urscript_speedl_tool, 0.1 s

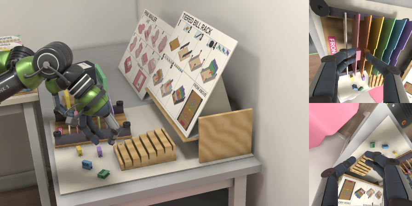R -152 522 966, 13 96 23, -87 1 49, 21, tips 0 -19 145, 12 18 146, -12 18 146. L -291 603 1321, 35 93 6, 92 -35 18, 22, tips 0 21 145, 12 -19 146, -12 -19 147. Base. Camera 691, -2 41 91, 100 5 0

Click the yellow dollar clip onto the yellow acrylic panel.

speedl(in_tool([0.000, 0.000, 0.000, 0.00, 0.00, 0.00]), a=5) # right
rq_move(213) # right
set_thumb([0.000, 0.000, 0.000]) # right
set_index([0.000, 0.000, 0.000]) # right
set_middle([0.000, 0.000, 0.000]) # right
speedl(in_tool([0.000, 0.000, 0.000, 0.00, 0.00, 0.00]), a=5) # left
rq_move(240) # left
set_thumb([0.000, -0.017, 0.000]) # left
set_index([0.000, 0.000, 0.000]) # left
set_middle([0.000, 0.000, 0.000]) # left
set_base([0.000, 0.000, 0.00])
